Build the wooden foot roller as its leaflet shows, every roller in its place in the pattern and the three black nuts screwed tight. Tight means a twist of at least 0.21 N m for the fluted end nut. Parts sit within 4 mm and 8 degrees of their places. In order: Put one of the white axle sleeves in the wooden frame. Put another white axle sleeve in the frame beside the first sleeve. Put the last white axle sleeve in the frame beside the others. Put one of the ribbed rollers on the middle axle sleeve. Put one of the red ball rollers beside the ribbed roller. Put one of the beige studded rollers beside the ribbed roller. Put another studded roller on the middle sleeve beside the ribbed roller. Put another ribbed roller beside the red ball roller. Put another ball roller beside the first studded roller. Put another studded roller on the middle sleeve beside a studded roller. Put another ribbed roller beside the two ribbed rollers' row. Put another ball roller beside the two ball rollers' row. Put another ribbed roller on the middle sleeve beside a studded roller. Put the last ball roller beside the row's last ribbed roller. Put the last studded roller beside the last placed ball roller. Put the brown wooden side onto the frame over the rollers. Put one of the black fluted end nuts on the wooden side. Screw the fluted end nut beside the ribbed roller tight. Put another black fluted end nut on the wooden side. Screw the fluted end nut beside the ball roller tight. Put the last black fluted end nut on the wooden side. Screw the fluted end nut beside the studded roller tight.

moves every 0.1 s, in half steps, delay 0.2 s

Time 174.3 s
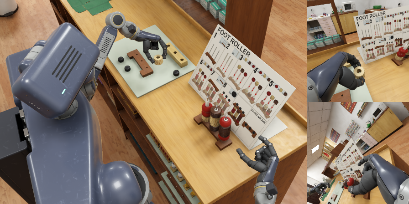C551 R556738387451500587587500549050t515503624i515591625m506544575r490540566l479539560e485752305 L485741497520587454408500461035t515478624i524429625m506428625r490457556l478458551e409739465

L589474407500534500500e558478532
L589474407499534497500e565476531
L589472407499532497500e573472529
L586472408500532500500e580466525
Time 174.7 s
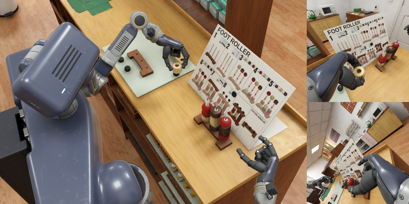C551 R556738387451500587587500549050t515503624i515591625m506544575r490540566l479539560e485752305 L505735477506587451401499486035t515478624i524429625m506428625r490457556l478458551e421734472

L580474416500530500500e581464519
L570480426498526499500e574468511
L548498449499518497500
L524512472501510498500
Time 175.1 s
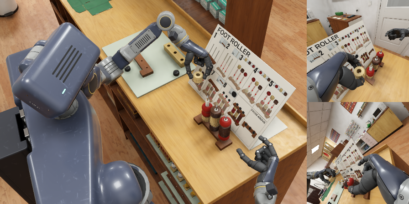C551 R556738387451500587587500549050t515503624i515591625m506544575r490540566l479539560e485752305 L525729456493587450401499512035t515478624i524429625m506428625r490457556l478458551e438727476

L506512489
hold
hold
hold
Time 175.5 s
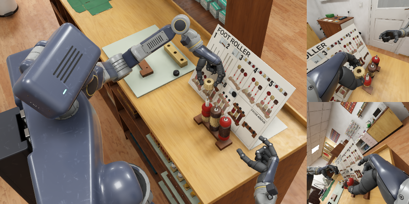C551 R556738387451500587587500549050t515503624i515591625m506544575r490540566l479539560e485752305 L528731453491587451401500517035t515478624i524429625m506428625r490457556l478458551e441727476

hold
Lt501481496m500509498
L498500499
L497500501
hold
